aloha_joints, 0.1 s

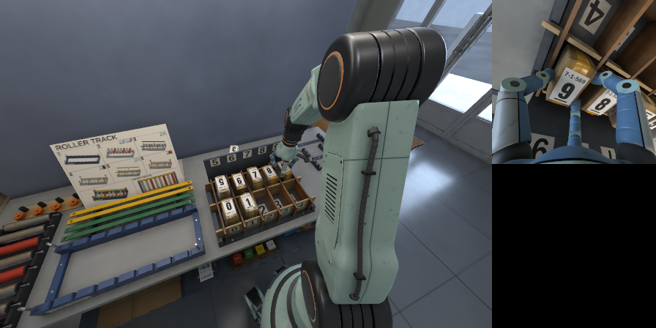R joints 31 19 111 9 45 -116, 377 -215 969, 0 5 -100, 18 98 5, 56, tips 0 -41 147, 27 19 146, -28 19 146. Torso joints 278. Base. Head -30 47. Camera 41 170 1528, 58 -34 -74, -51 -86 0
[0.533, 0.330, 1.939, 0.156, 0.785, -2.032, 0.39, 0.000, -0.041, 0.147, 0.027, 0.019, 0.146, -0.028, 0.019, 0.146, 0.278, 0.000, 0.000, 0.000, -0.531, 0.828]

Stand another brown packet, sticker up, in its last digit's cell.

[0.533, 0.334, 1.942, 0.157, 0.777, -2.033, 0.29, 0.000, -0.033, 0.145, 0.026, 0.015, 0.145, -0.027, 0.015, 0.145, 0.279, 0.000, 0.000, 0.000, -0.531, 0.826]
